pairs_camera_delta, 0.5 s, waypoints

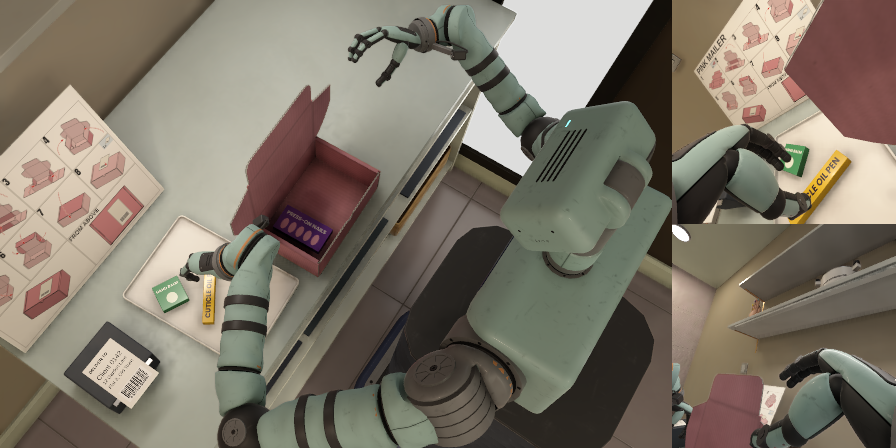R 60 -287 1293, -62 78 6, -66 -48 -57, 60, tips 13 3 105, 18 76 106, 4 76 105. L -235 94 1306, -2 39 92, 100 9 -1, 39, tips 13 -14 105, 18 -65 105, 3 -65 105. Base. Camera 2162, 2 -39 -92

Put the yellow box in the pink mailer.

R: position x=+0 y=+0 z=+0 grip=-1 thumb thumb_x=+0 thumb_y=+0 thumb_z=+0 index index_x=+0 index_y=+0 index_z=+0 middle middle_x=+0 middle_y=+0 middle_z=+0 | L: position x=-10 y=-2 z=+7 rotation rx=+0.0 ry=-2.8 rz=-6.4 grip=-1 thumb thumb_x=+0 thumb_y=-1 thumb_z=+0 index index_x=+0 index_y=+0 index_z=+0 middle middle_x=+0 middle_y=+0 middle_z=+0
